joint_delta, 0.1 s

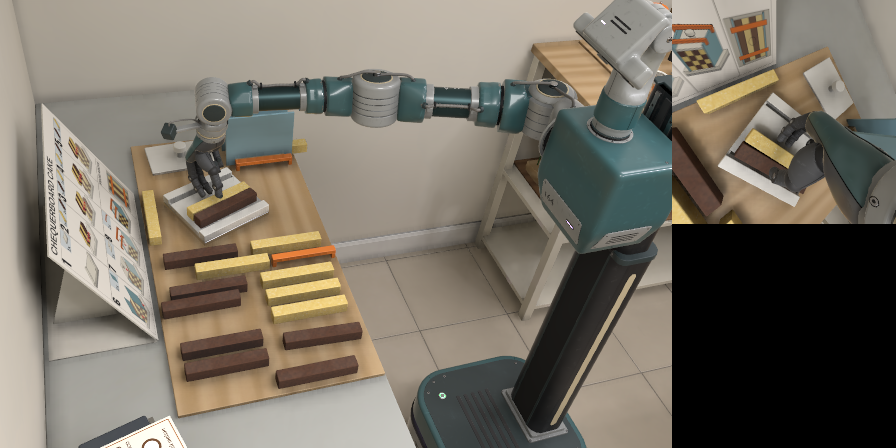R joints 85 26 -80 19 74 -85 58, 700 -354 78, -21 45 -87, 35 -79 -49, 40, tips 15 19 124, 24 74 126, 6 74 125, -10 40 66, -21 39 60. Torso joints 637. Base. Camera 907 832 1128, -29 -67 -68, -95 31 10

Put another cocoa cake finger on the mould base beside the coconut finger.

R493485503470498513487501t500500500i500500500r500500500l500500500 B500500500
